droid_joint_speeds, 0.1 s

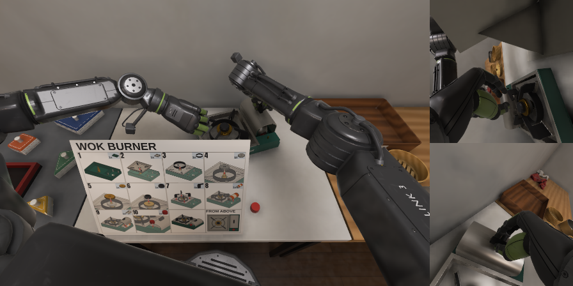R joints 78 -11 -87 37 38 -87 113, 658 -2 129, 18 7 -98, 53 -85 4, 6, tips 14 36 124, 23 57 126, 5 57 125, -10 42 56, -22 42 51. L joints 76 65 -89 106 129 -40 -121, 476 166 169, 61 -37 -71, 50 86 -2, 16, tips 15 -31 124, 23 -63 125, 6 -62 125, -10 -41 66, -21 -39 60. Torso joints 472. Base. Head 15 53. Camera 96 22 613, 58 16 -80, 26 -97 0

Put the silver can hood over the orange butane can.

[-0.05, -0.03, -0.01, -0.06, -0.03, 0.05, 0.01, 1.00, 0.000, 0.000, 0.000, 0.000, 0.000, 0.000, 0.000, 0.000, 0.000, 0.000, 0.000, 0.000, 0.000, 0.000, 0.000, 0.00, 0.00, 0.00, 0.00, 0.00, 0.00, 0.00, 0.83, 0.000, 0.000, 0.000, 0.000, 0.000, 0.000, 0.000, 0.000, 0.000, 0.000, 0.000, 0.000, 0.000, 0.000, 0.000, 0.000, 0.000, 0.000, 0.00, 0.00, 0.00]
